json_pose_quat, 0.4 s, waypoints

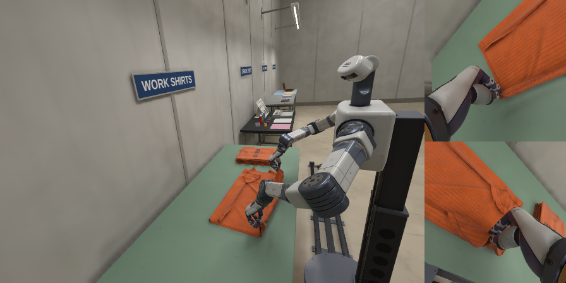R 452 -167 111, -22 -3 -97, 96 14 -23, 0, tips 15 37 125, 22 48 125, 5 47 125, -12 47 122, -28 49 109. L 422 341 81, -22 -1 -97, -97 -5 22, 0, tips 13 -42 125, 22 -50 126, 3 -49 125, -13 -47 122, -28 -49 109. Base. Camera 161 1076 795, 51 -79 -33, -86 -51 -11
{"right": {"position": [0.452, -0.167, 0.111], "rotation": [0.076, -0.649, -0.752, 0.085], "gripper": 0.000, "thumb": [0.015, 0.037, 0.125], "index": [0.022, 0.048, 0.125], "middle": [0.005, 0.047, 0.125], "ring": [-0.012, 0.047, 0.122], "little": [-0.028, 0.049, 0.109]}, "left": {"position": [0.422, 0.341, 0.081], "rotation": [0.080, 0.721, -0.684, -0.080], "gripper": 0.000, "thumb": [0.013, -0.042, 0.125], "index": [0.022, -0.050, 0.126], "middle": [0.003, -0.049, 0.125], "ring": [-0.013, -0.047, 0.122], "little": [-0.028, -0.049, 0.109]}, "base": [0.000, 0.000, 0.000]}

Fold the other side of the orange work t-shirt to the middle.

{"right": {"position": [0.486, -0.165, 0.109], "rotation": [0.112, -0.664, -0.729, 0.120], "thumb": [0.019, 0.070, 0.108], "index": [0.018, 0.030, 0.116], "middle": [0.005, 0.039, 0.120]}, "left": {"position": [0.450, 0.343, 0.079], "rotation": [0.118, 0.715, -0.679, -0.115], "thumb": [0.019, -0.076, 0.107], "index": [0.018, -0.030, 0.116], "middle": [0.005, -0.040, 0.120]}, "base": [0.000, 0.000, 0.001]}
